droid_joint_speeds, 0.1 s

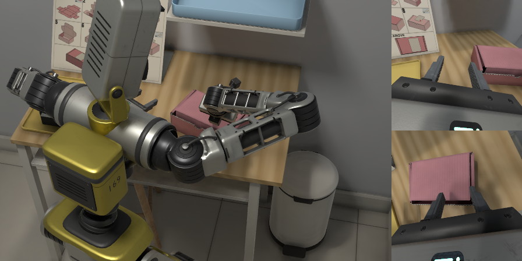R joints 102 38 -119 125 50 -58 96, 438 -90 132, 51 19 -84, 15 -98 -13, 55. L joints 37 54 -90 139 -35 -85 84, 393 166 125, 95 -1 -30, -6 -99 -15, 55. Torso joints 373. Base. Camera -767 -771 1457, 59 38 -71, 53 -85 -1

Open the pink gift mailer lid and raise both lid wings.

[-0.22, 0.16, 0.10, 0.11, -0.39, -0.21, 0.66, 0.50, 0.26, -0.32, 0.45, -0.01, 1.28, -0.09, -0.18, 0.50, 0.001, 0.000, 0.000, 0.00]
